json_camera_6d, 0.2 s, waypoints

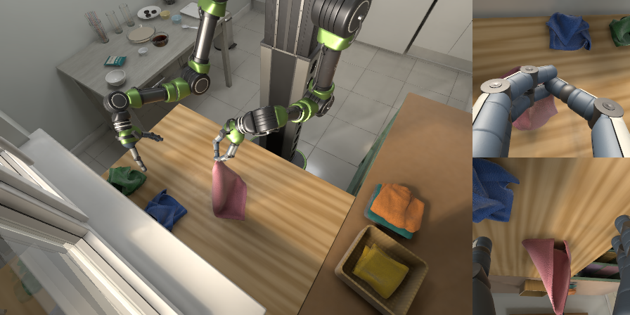R -350 -19 1009, 46 55 70, 24 -83 50, 126, tips 0 -76 146, 12 74 147, -12 74 147. L -69 -3 907, -53 75 40, -65 -66 37, 0, tips 0 2 140, 12 -3 143, -12 -6 145. Base. Camera 1833, -7 -53 -85
{"right": {"position": [-0.350, -0.019, 1.009], "rotation": [-0.859, 0.062, 0.509, 0.236, -0.834, 0.499], "gripper": 0.126, "thumb": [0.000, -0.076, 0.146], "index": [0.012, 0.074, 0.147], "middle": [-0.012, 0.074, 0.147]}, "left": {"position": [-0.069, -0.003, 0.907], "rotation": [-0.543, 0.069, -0.837, -0.655, -0.659, 0.370], "gripper": 0.000, "thumb": [0.000, 0.002, 0.140], "index": [0.012, -0.003, 0.143], "middle": [-0.012, -0.006, 0.145]}, "base": [0.000, 0.000, 0.000]}

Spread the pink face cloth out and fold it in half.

{"right": {"position": [-0.350, -0.019, 1.009], "rotation": [-0.859, 0.061, 0.508, 0.236, -0.834, 0.499], "gripper": 0.126, "thumb": [0.000, -0.075, 0.146], "index": [0.012, 0.074, 0.147], "middle": [-0.012, 0.074, 0.147]}, "left": {"position": [-0.069, -0.003, 0.907], "rotation": [-0.543, 0.069, -0.837, -0.655, -0.659, 0.370], "gripper": 0.000, "thumb": [0.000, -0.008, 0.135], "index": [0.012, 0.006, 0.139], "middle": [-0.012, 0.005, 0.139]}, "base": [0.000, 0.000, 0.000]}
